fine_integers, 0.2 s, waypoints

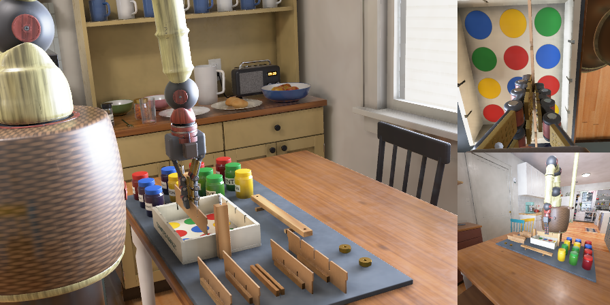R 356 111 118, -1 3 -100, -98 -19 1, 2. Camera 224 -1235 608, 17 95 -26, 98 -20 -7
35611,11087,11811,-24110,19855,495,206

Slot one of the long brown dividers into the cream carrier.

35671,11125,10890,-24231,19780,381,0
